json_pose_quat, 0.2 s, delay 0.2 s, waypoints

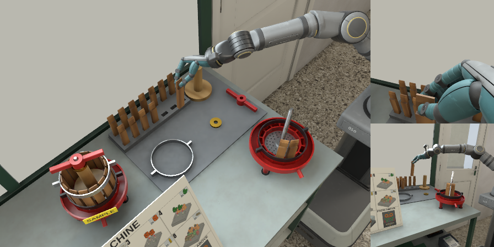R 570 -474 275, 74 0 -67, 0 -100 0, 1, tips 13 31 105, 20 45 106, 6 46 106. Base. Camera 1015 86 1024, -37 -46 -80, -73 69 -6
{"arm": {"position": [0.570, -0.474, 0.275], "rotation": [0.000, -0.913, 0.002, -0.407], "gripper": 0.001, "thumb": [0.013, 0.031, 0.105], "index": [0.020, 0.045, 0.106], "middle": [0.006, 0.046, 0.106]}, "base": [0.000, 0.000, 0.000]}

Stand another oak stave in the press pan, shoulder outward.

{"arm": {"position": [0.570, -0.471, 0.275], "rotation": [0.000, -0.913, -0.003, -0.407], "gripper": 0.000, "thumb": [0.014, 0.043, 0.100], "index": [0.019, 0.038, 0.103], "middle": [0.005, 0.040, 0.103]}, "base": [0.000, 0.089, 0.000]}
